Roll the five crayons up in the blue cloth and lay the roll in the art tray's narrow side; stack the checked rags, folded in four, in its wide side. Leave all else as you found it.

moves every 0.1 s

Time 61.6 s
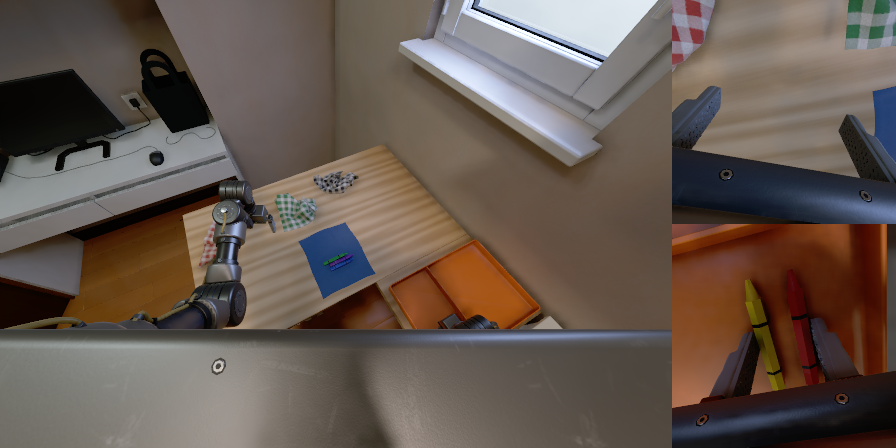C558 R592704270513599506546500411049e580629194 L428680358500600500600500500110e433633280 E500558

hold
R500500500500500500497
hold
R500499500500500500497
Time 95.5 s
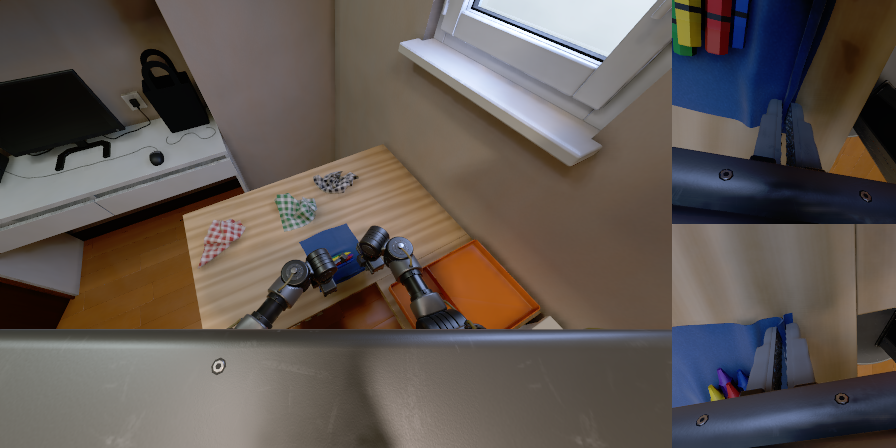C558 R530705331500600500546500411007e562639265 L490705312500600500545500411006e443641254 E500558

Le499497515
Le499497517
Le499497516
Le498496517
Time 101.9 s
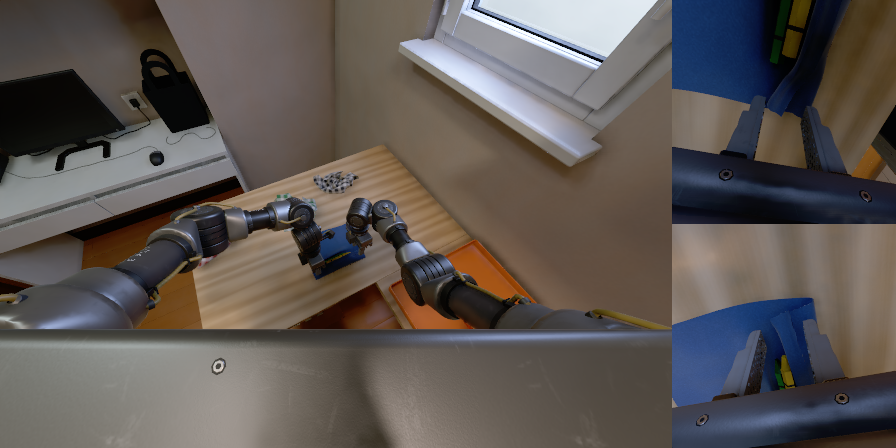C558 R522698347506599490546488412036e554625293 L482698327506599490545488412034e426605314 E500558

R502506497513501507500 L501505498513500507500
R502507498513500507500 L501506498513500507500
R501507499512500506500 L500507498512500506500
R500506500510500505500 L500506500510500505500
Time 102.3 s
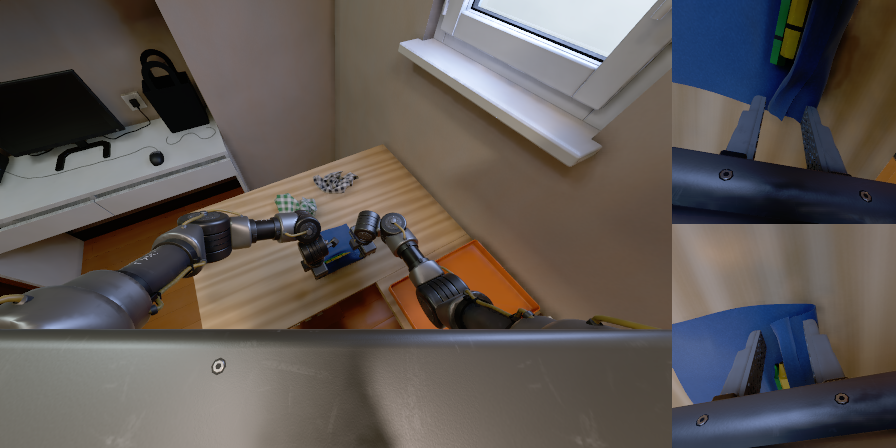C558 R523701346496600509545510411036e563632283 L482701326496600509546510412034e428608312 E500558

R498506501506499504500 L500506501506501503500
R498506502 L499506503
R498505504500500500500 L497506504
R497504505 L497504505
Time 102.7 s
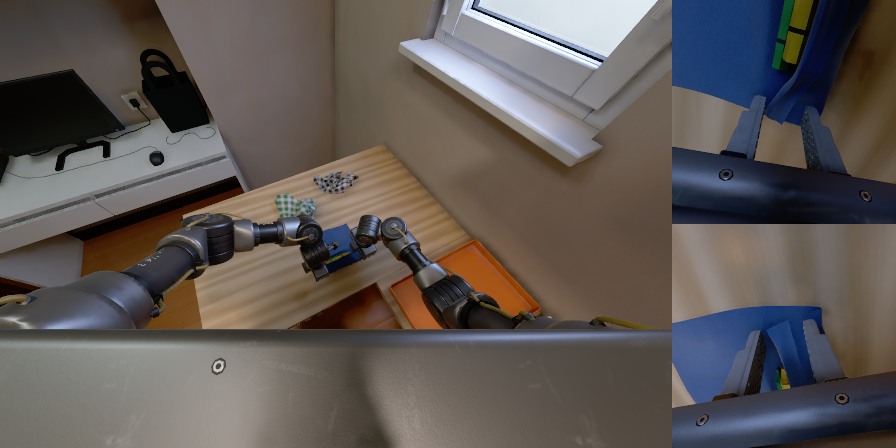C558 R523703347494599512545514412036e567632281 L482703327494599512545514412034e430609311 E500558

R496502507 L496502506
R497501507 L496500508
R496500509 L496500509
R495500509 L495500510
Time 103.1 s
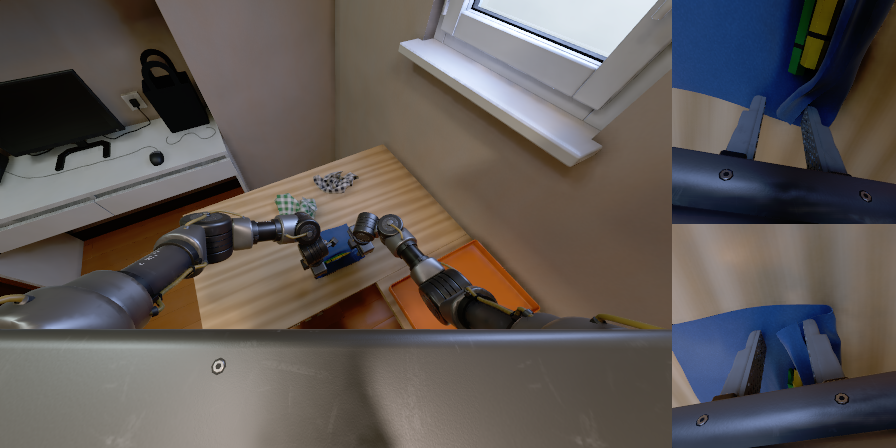C558 R521704350494599512545514412036e565631285 L480704331494599512545514412034e429608312 E500558

R495499510 L495500510
R495500509 L495500509
R496500507 L497500506
R497499505 L497500504
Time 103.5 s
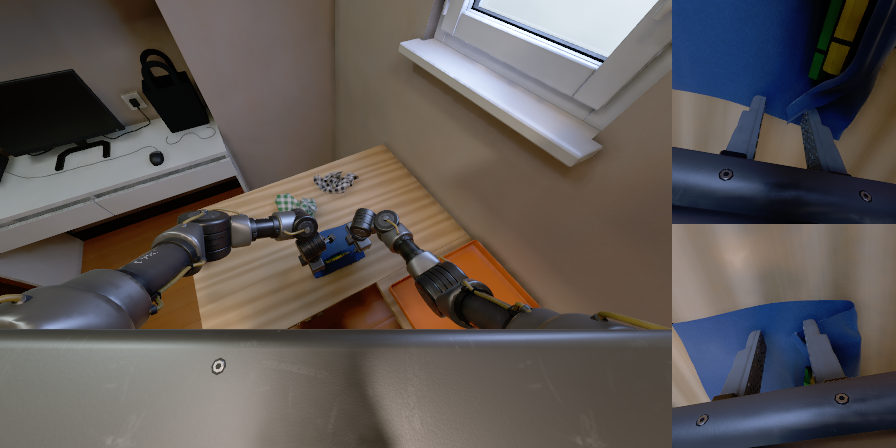C558 R519704353494599512545514412036e563628288 L479704334494599512545514412034e428607312 E500558

L499500502
L500500501
hold
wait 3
R499500501 L499500501
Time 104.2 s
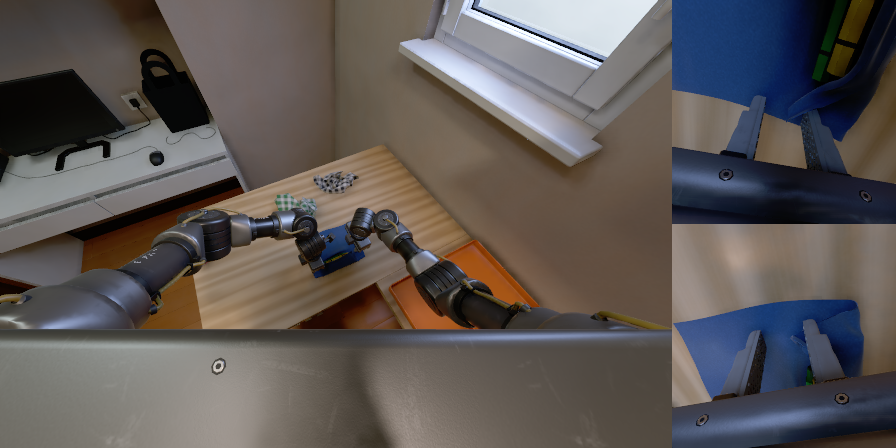C558 R519704354494599512545514412036e563628289 L478704334494599512545514412034e428607313 E500558

R498500503 L499500503
R496500505 L498500505
R496500507 L497500507
R495500509 L496500509
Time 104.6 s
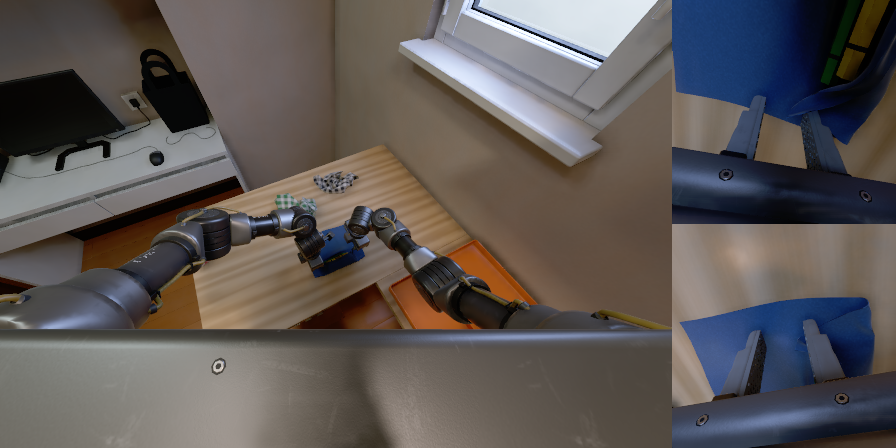C558 R518704356494599512545514412036e561627291 L477704337494599512545514412034e428607313 E500558

R494499509 L495499510
R494499509 L496499510
R495499509 L496499509
R495497508 L496497508e500494505
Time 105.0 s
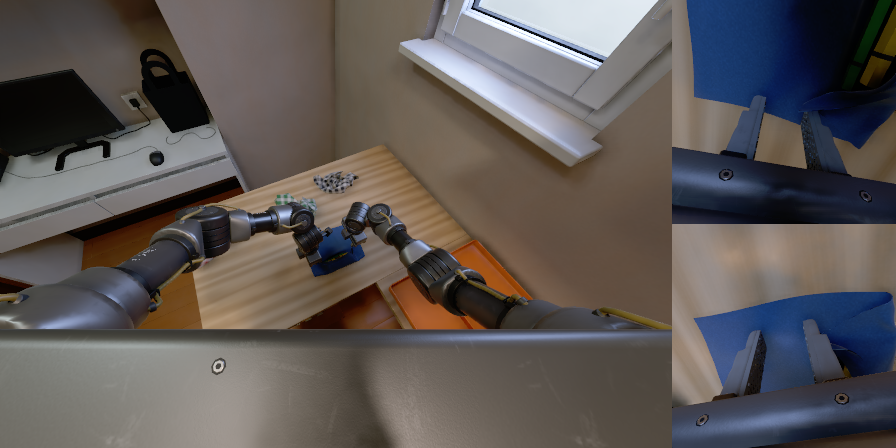C558 R515704360494599512545514412036e558624295 L476704341494599512545514412034e428606314 E500558

R495494508 L496494508
R496493507e498494508 L496493507
R498493505 L497493505
R499495503
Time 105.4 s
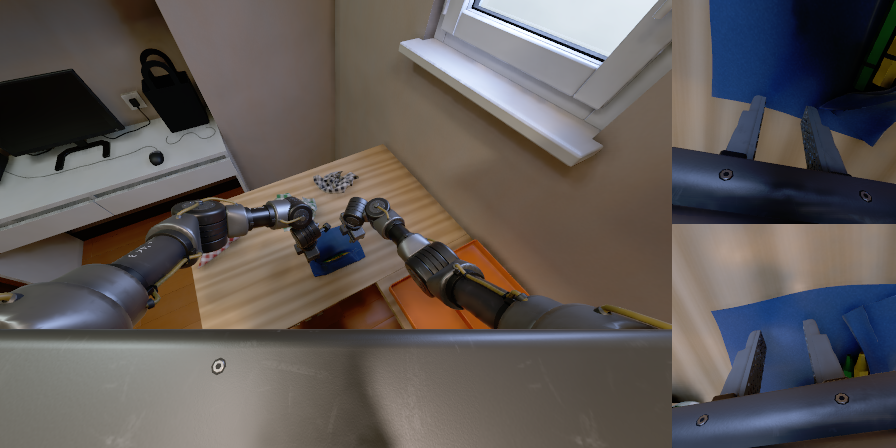C558 R514701363494599512545514412036e557622298 L474701343494599512545514412034e427603316 E500558

L499498501
hold
hold
hold
hold
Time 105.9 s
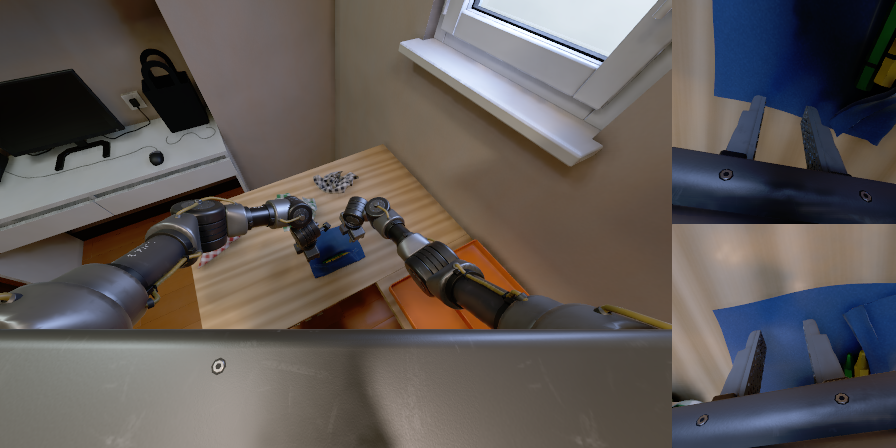C558 R514701363494599512545514412036e557621298 L474700343494599512545514412034e427603316 E500558

R500499500e501504499 L500499500e500502501
Re502510498 Le498504503
Re502516498 Le497507504
Re501519497 Le496509505
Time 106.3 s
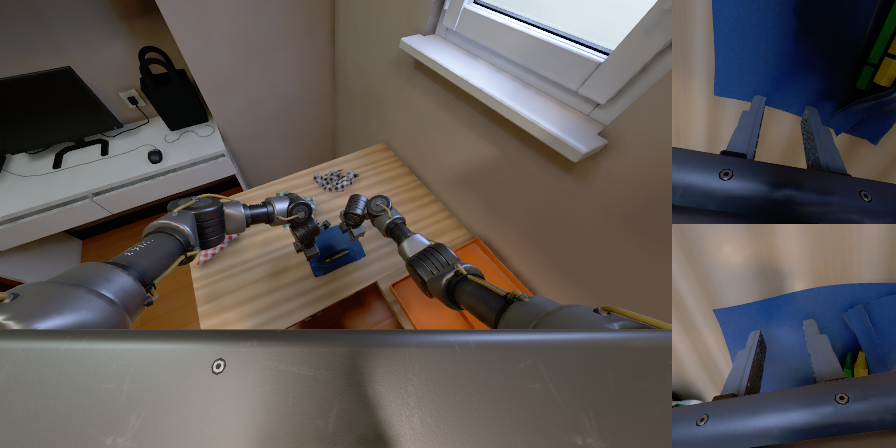C558 R514697363494599512545514412036e557621297 L474697343494599512545514412034e426601317 E500558

Re500521497 Le496511505
Re498522497 Le496512505
Re497522498 Le497512505
Re496520498 Le497510505
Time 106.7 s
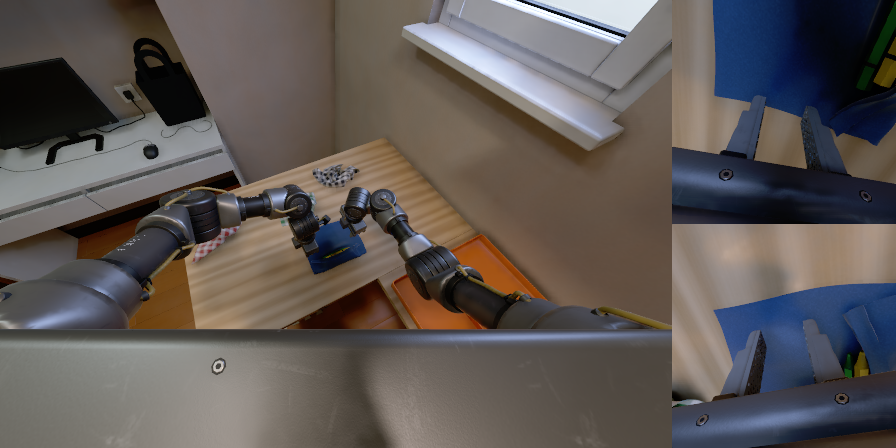C558 R514688363494599513545514412036e557622296 L474688343494599513545514412034e424597319 E500558

Re495518498 L500500500e498509505
R500501500e495515498 Le499508504
Re496511499 Le500506503
L500500500
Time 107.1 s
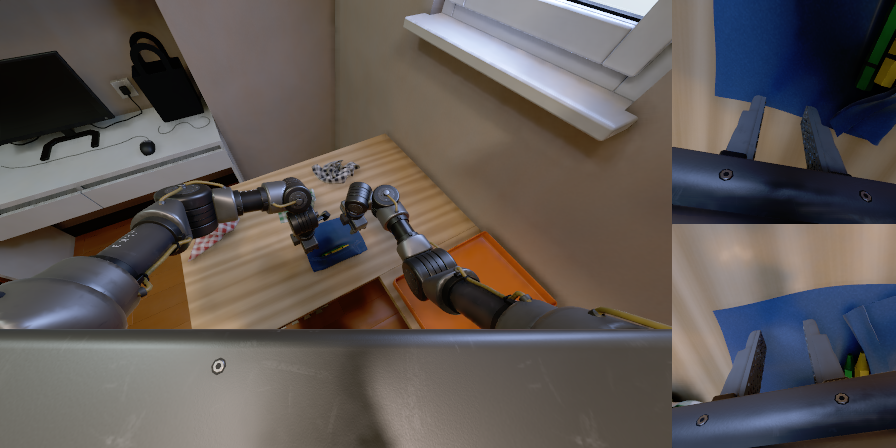C558 R514683363494599512545514412036e555623295 L474683343494599512545514412034e423595320 E500558

hold
hold
L500501499
hold
hold
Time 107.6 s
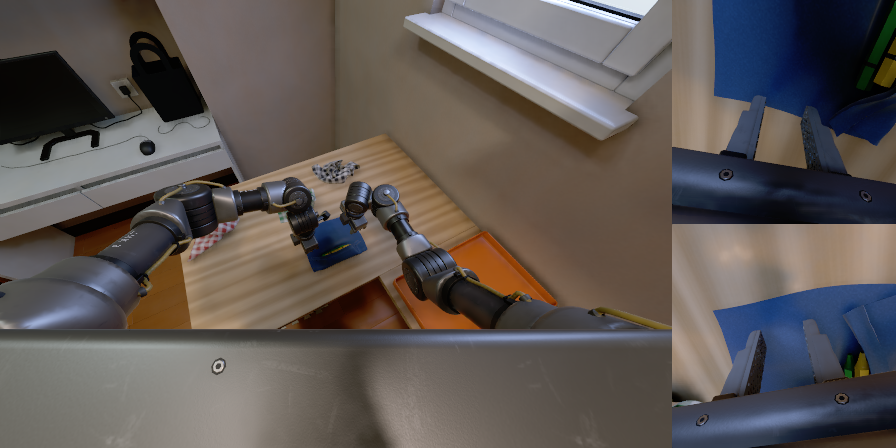C558 R514683363494599512545514412036e555623295 L474683343494599512545514412034e423595321 E500558

R500500500500497500500 L500500500500496500500
R499500501499493499497 L499500501499493499500e502496503
R499499502499490499500 L499500502499490499500e501492505
R498499503499489499500 L498499504499489499497e501489507
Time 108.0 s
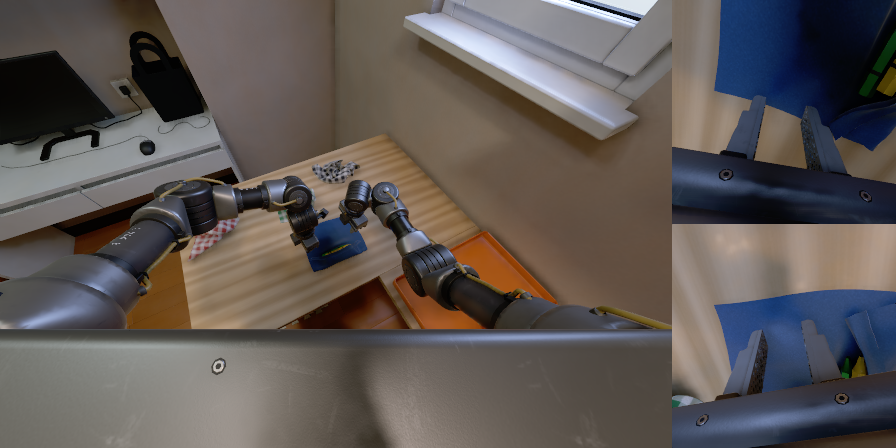C558 R514683363494599511554513417033e554622297 L474683344494599511554512417034e423594322 E500558

R498499504498488498500 L497499505499488498500e501489506
R498499505498487498500 L497499505498487498500e500490505
R497499506498486498500 L496499506498486498500e499494503
R497500507498485498497 L496499506498485498500e499498501
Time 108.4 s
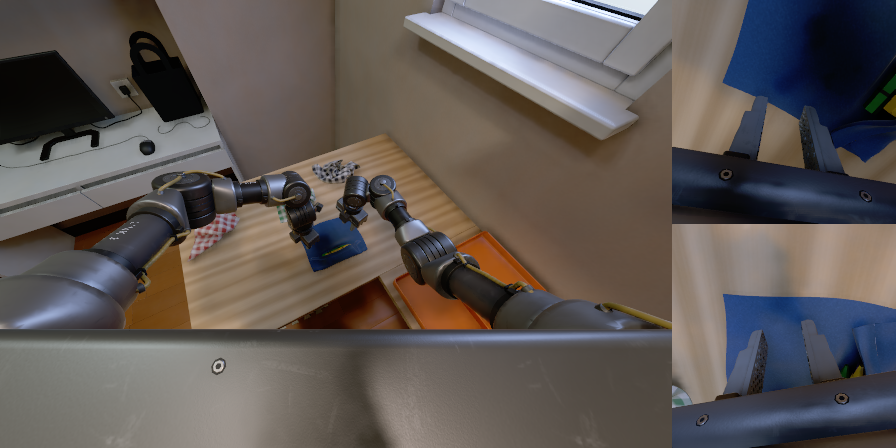C558 R513683366495600507569509428030e553617303 L472683346495600507569509428031e424590324 E500558

R497499508498485498500 L496499507498485498500
R497499508499485498500 L496500507498484498497
R497499507499484498500 L496500507498484498500
R498499507498484498500 L496499507498484497500
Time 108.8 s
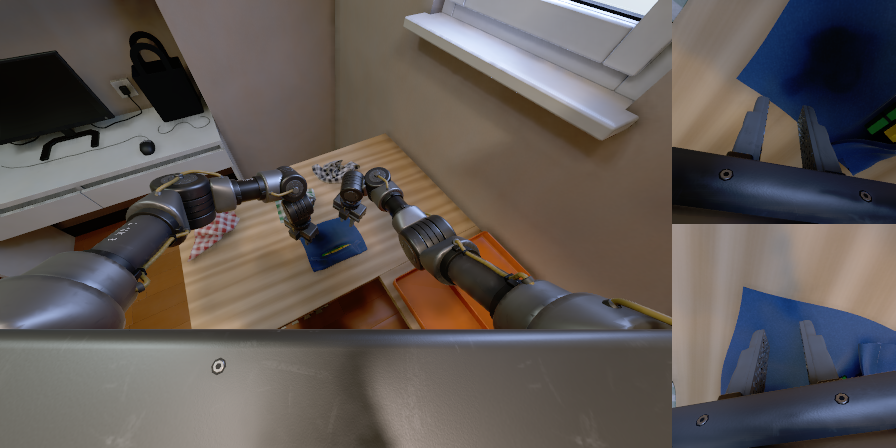C558 R511683368496600505582506442030e552610309 L471683349496600504582505443028e423590323 E500558

R498499507498484498500 L496499507498484497500
R497499507498485498496 L496500507499485498500
R497499506498485498500 L497499506499485498500
R498499506499485498500 L498499505499485498497
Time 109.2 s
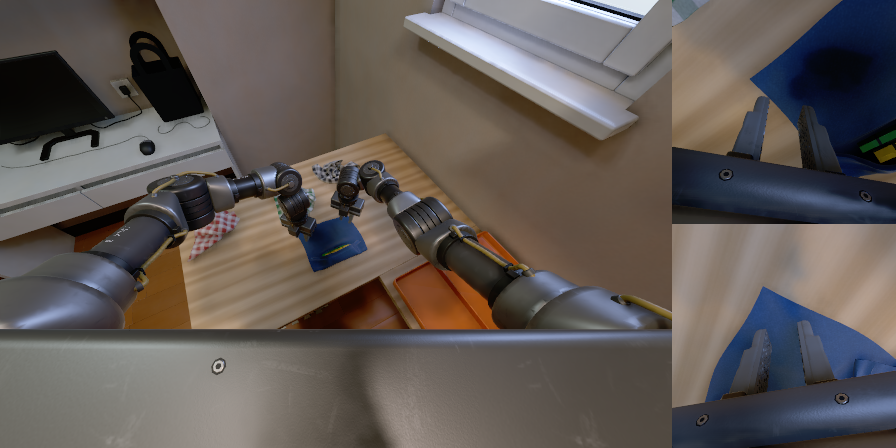C558 R511683371499600500593501464026e548602315 L469682352499600501593501464028e422591323 E500558

R499499505499485499500 L498500505499485499500
R498500505500485499500 L498501505499486500500
R498501505500485500500 L498501505500485500500
R499502505500485500500 L498502505500485500500
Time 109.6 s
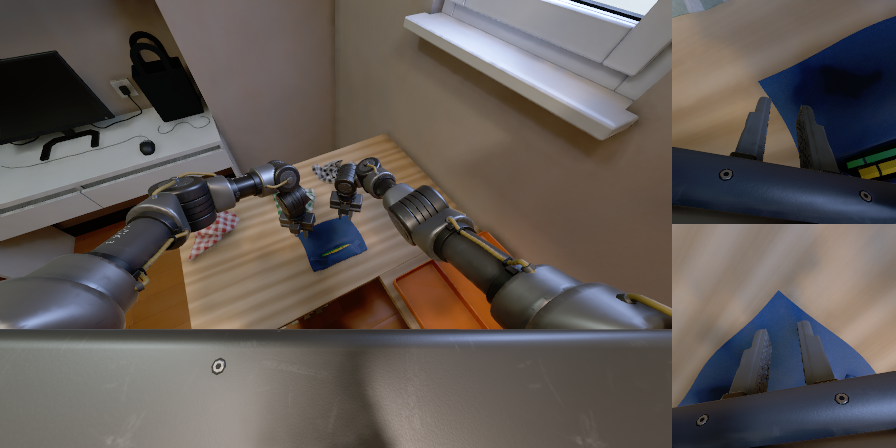C558 R510683373500600500599500485026e544596318 L468683354500600500599500485025e422592322 E500558

R499501505500485500500 L497502505500484500500
R498502505500484500500e494496501 L498502505500484500500
R498502505500484500500e495500499 L498502505500484500500
R499504504500484500500e495501498 L498502505500484500500
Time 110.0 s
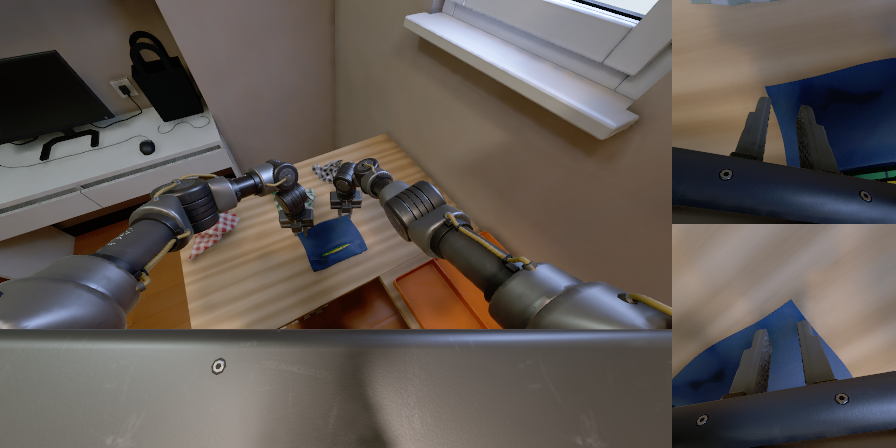C558 R509684375500600500600500507026e541594319 L468683356500600500600500507025e423593322 E500558

R499503505501484500500e495499499 L498503505501485500500
R499503504501485500500e495501499 L498503504501485500500
R498502504500486500500e495502498 L498503504500486500500
R499502503500486500500e495503498 L499502504500486500500
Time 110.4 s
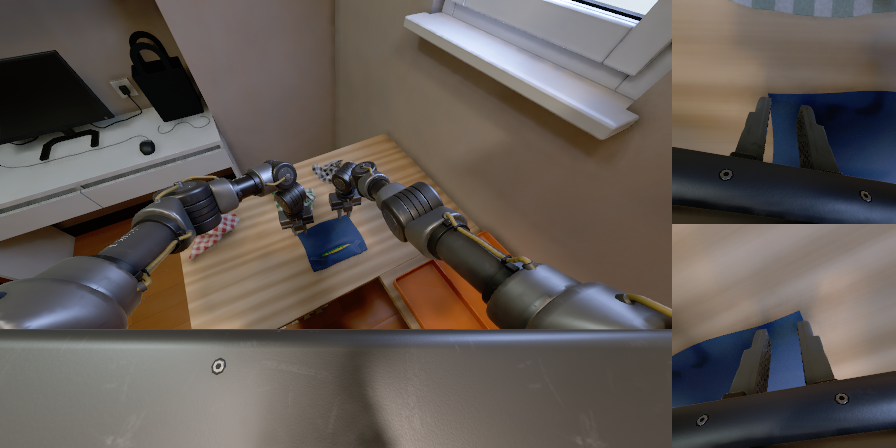C558 R509685377500600500596500527026e540593318 L467685358500600500596500528025e424594321 E500558

R499502503500487500500e495502497 L499502503500487500500
R499502503501488500500 L499502502500489500500
R499502501500490500500e496501498 L499501502500490500500
R500501501500491499500 L500501501500492500500
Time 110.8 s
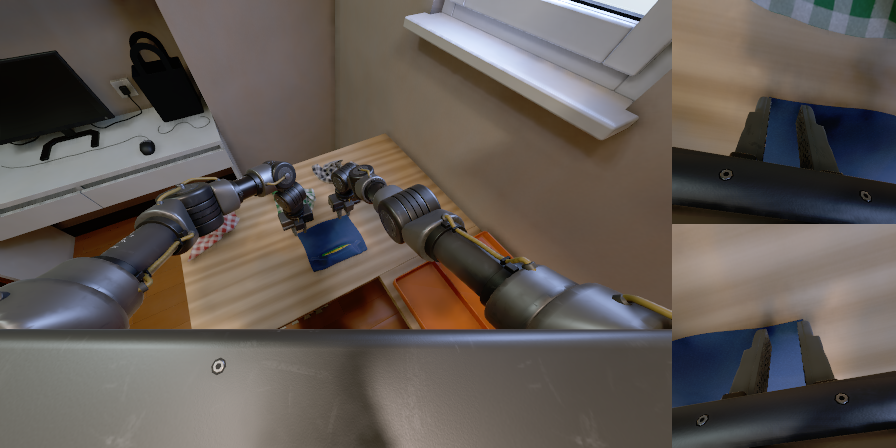C558 R508686378500600500591501542026e538594317 L466685359500600500590500543025e425595321 E500558

L500500500500495500500
L500500500
hold
hold
R500501501 L501501500
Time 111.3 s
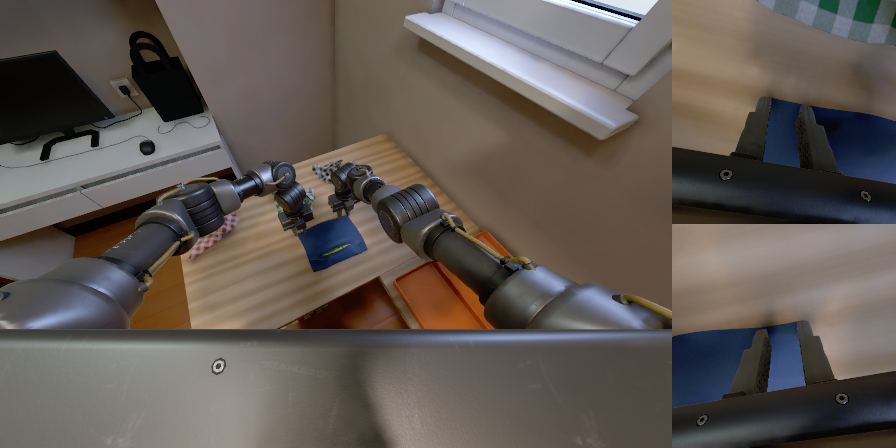C558 R508686378500600500589500545026e537593317 L466686359500600500589500545025e425595321 E500558

R500503501 L501502500
R499504502501500501500e495505495 L501504500
R500505500e494508494 L501505500
R501504498500500500500e494504496 L502505500
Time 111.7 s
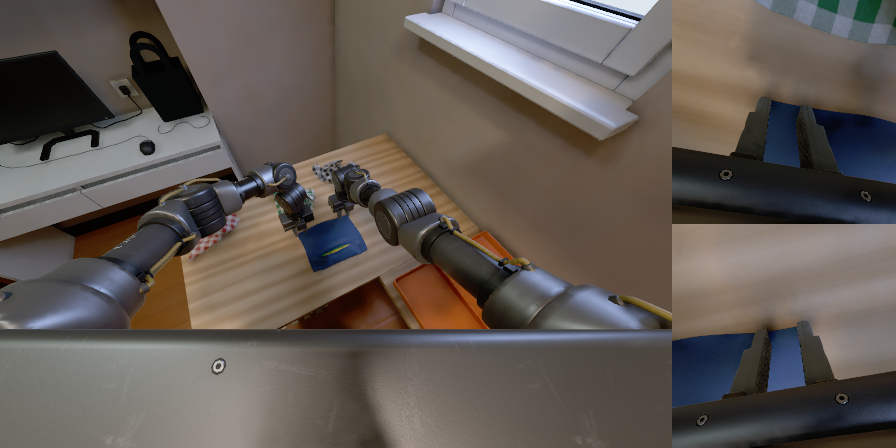C558 R508687379499600500589501545026e535595315 L467687359500600500589500545025e426596320 E500558

R501503498500500499495 L502504500500500500496
L501502501
R499501500500500500490 L502501501500500500490
L502501502
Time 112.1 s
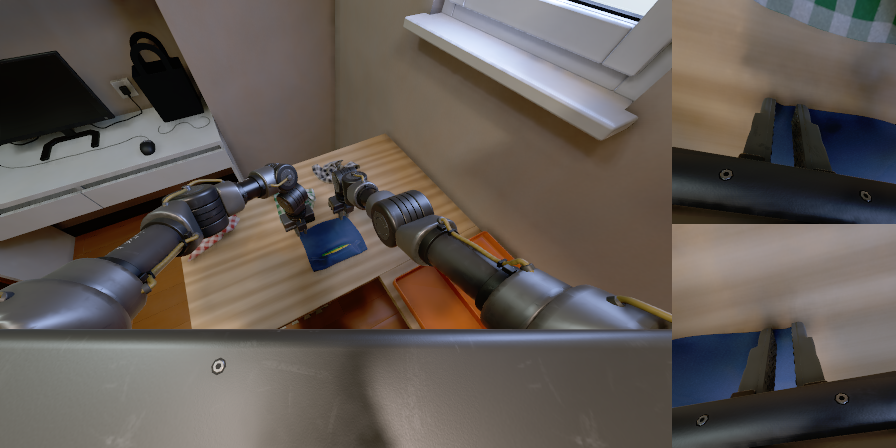C558 R508688378500600500589500545016e534595315 L468688359500600500589500545015e427596321 E500558

R498500499500500500494e500505499 L502501501500500500495
R497501499e499503498 L503501501
R497501499500500500497e497498500 L503501501500500500497
R497501498e497498502 L503501502
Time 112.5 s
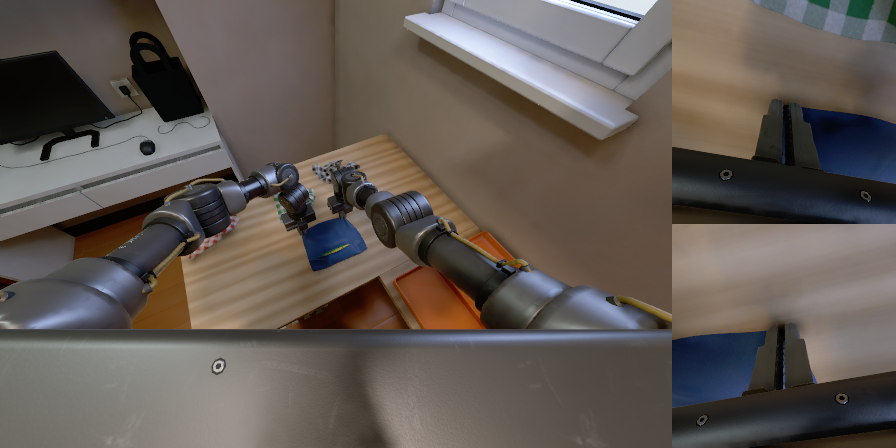C558 R507688378500600501589500545004e534595315 L468688360500600500589500545005e428596321 E500558

R498501498500500500505e499501500 L502501501500500500504
Re499501500 L502501501
hold
R500501500499500500497
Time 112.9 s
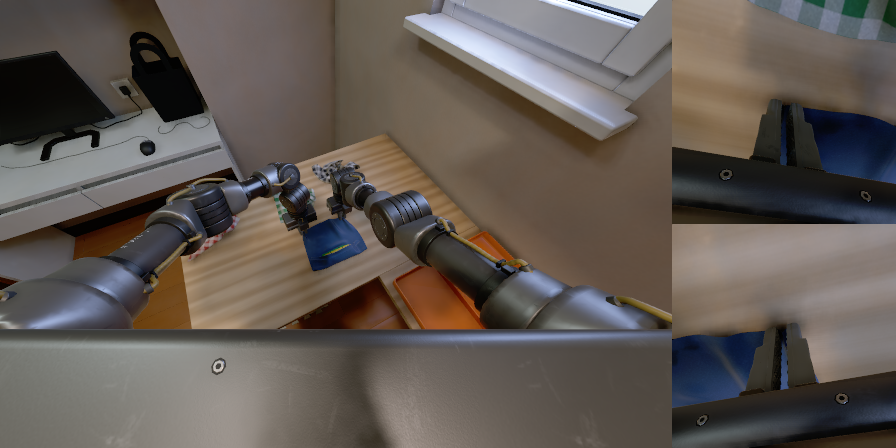C558 R507688378500600501589500545007e533595315 L469688360500600500589500545007e429596321 E500558

L500501500500500500495e499499501
R500501500500500500500 Le500498501
Re499495501
R500501499
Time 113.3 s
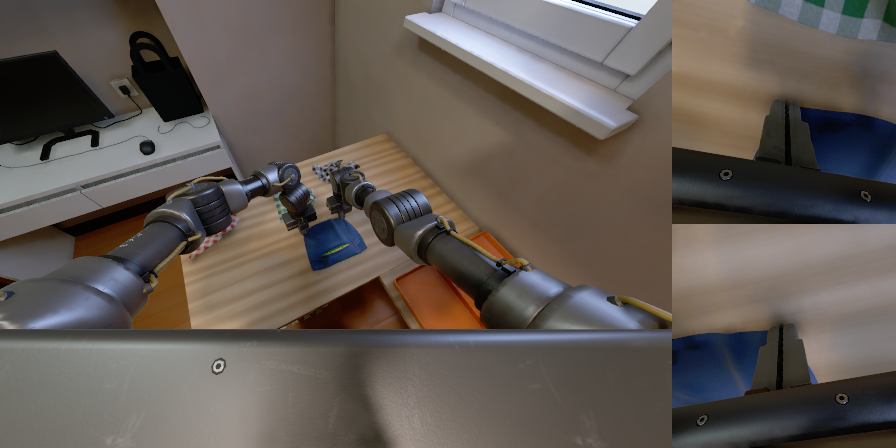C558 R507688377500600500589500546002e533594315 L469688360500600500589500545002e429595321 E500558

hold
hold
hold
hold
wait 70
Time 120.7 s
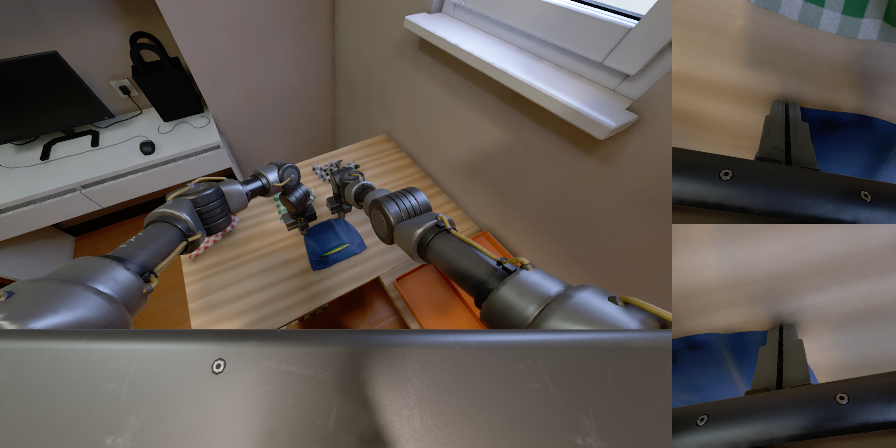C558 R507688377500600500589500545002e533593316 L469688360500600500589500545002e429595321 E500558

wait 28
L501501501e501504497
Le501511493
Re501502499 Le501516490
Re502506497 Le501518488
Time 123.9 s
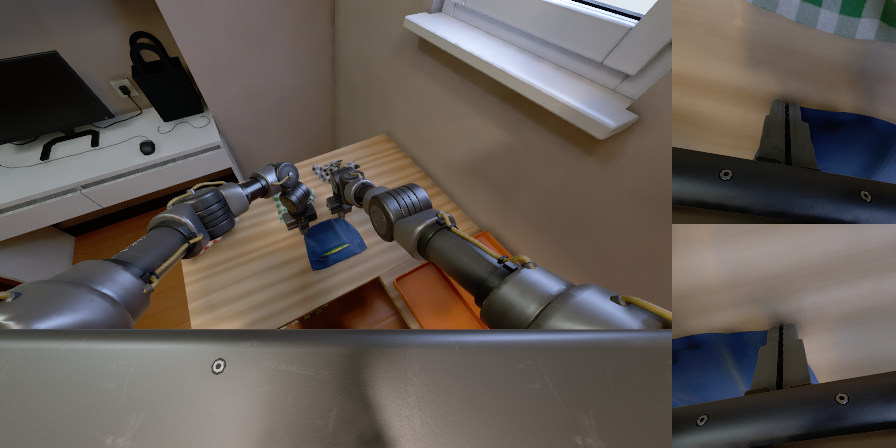C558 R507688377500600500589500545002e532592317 L469688360500600500589500545002e430599319 E500558

Re502506497 Le502517488
Re501504498 Le503517487
Re501504498 Le505520485
Re501503498 Le508526480
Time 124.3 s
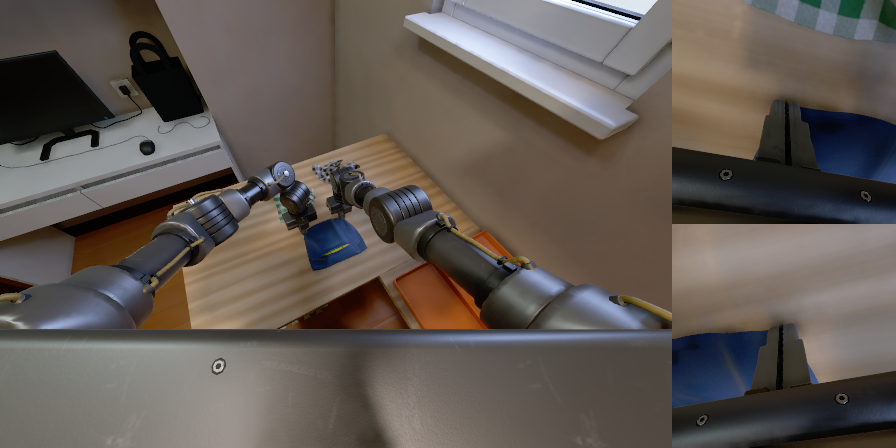C558 R507688377500600500589500545002e533592316 L470687361500600500589500545002e431604316 E500558

Le508524481
Re501502499 Le507518485
Le507517485
Re501504498 Le508516484
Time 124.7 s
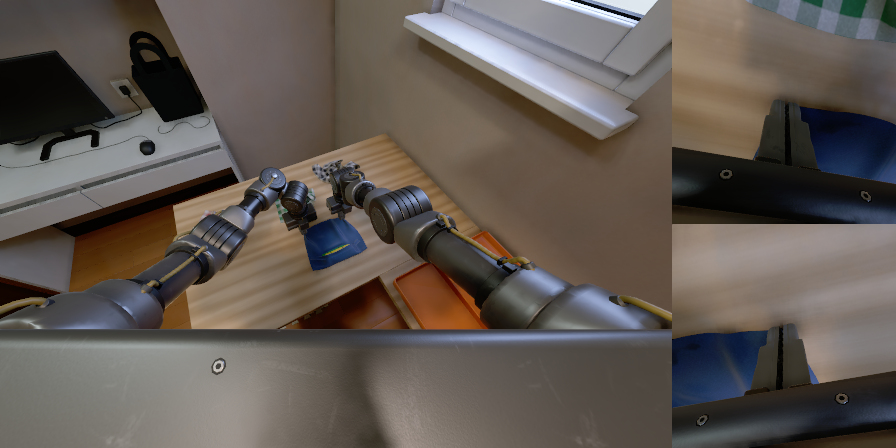C558 R507688377500600500589500545002e533592316 L469688360500600500589500545002e434612309 E500558

Le509517484
Re501504498 Le510517483
Le510516482
Le510516481
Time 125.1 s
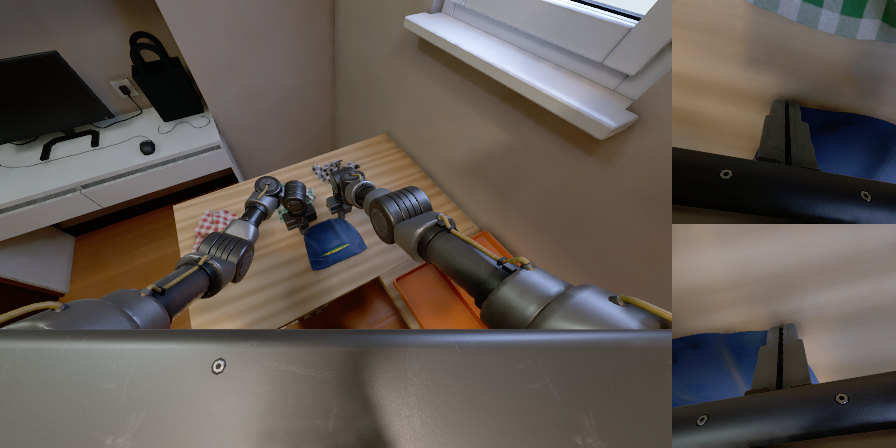C558 R507688377500600500589500545002e533593316 L469688360500600499589500545002e438618303 E500558

Le510515481
Le510514481
Re500501499 L500501500e509513482
Le507512483
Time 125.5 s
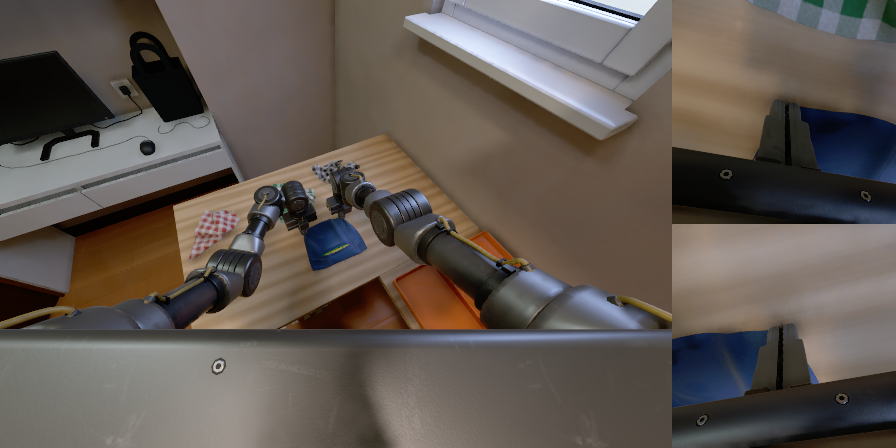C558 R506688377500600500589500545002e533594316 L469688360500600499589500545002e443624296 E500558

Le506511485
Re500500500 Le505509486
Le505508487
Le504507488
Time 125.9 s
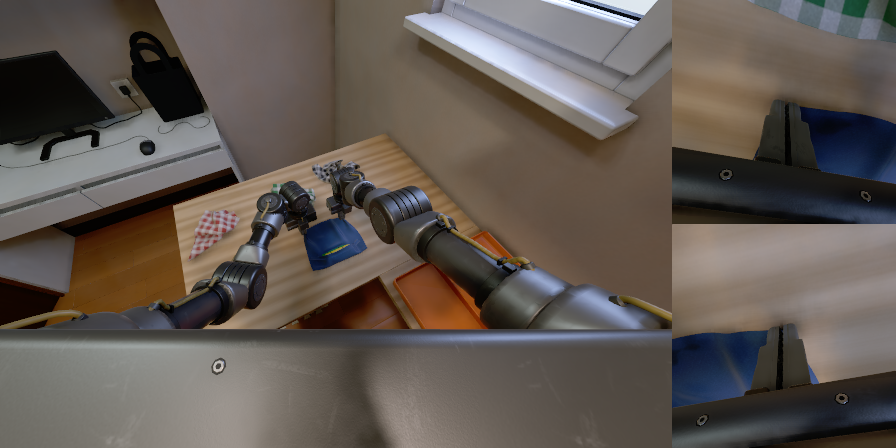C558 R507688377500600500589500545002e533593316 L469688360500600499589500545002e445627290 E500558

Re501504498
R500499502e505521489 L500498500502500501500e502504492
R501495502501500501500e509537479 L500495500e501504492
R502490500502500501500 L501489499503500501500
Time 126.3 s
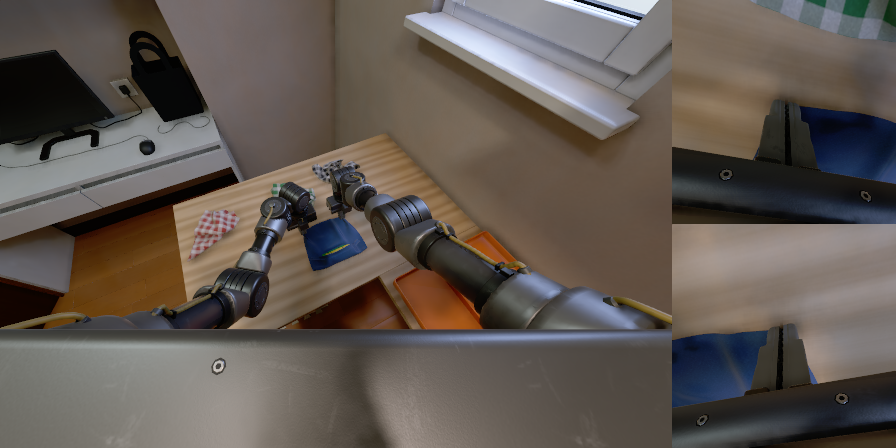C558 R507687378500600500589500545002e534599312 L469687360500600500589500545002e447629286 E500558

R502485497503500501500 L502484498503500502500
R503480494505500502500 L503480495505500503500
R505476491507500503500 L504476492507500503500
R505476489507500504500 L505476490507500503500
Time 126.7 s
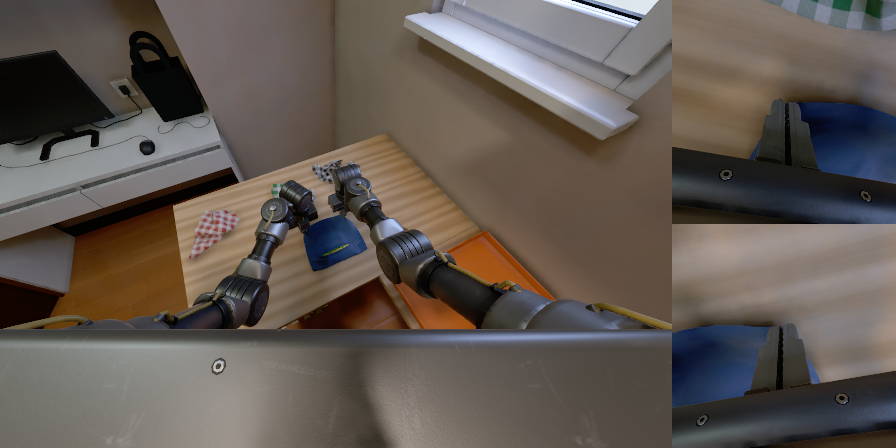C558 R508680375497600507589500545002e539615300 L470679358496600508589500545002e446632282 E500558

R505478490507500504500 L506479490507500504500
R503486493505500503500 L504487493
L501495497
L500500500500500500500
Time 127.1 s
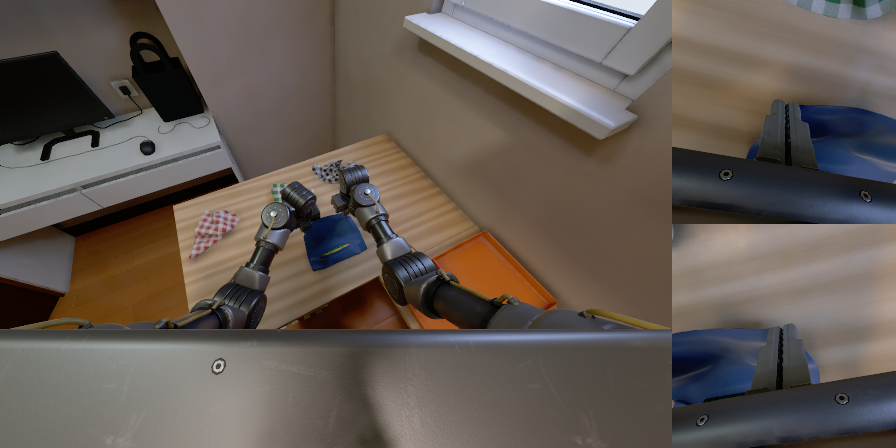C558 R509673373493599514589500545002e542622293 L471673355493599514589500545002e445633279 E500558

L500501501
hold
hold
hold
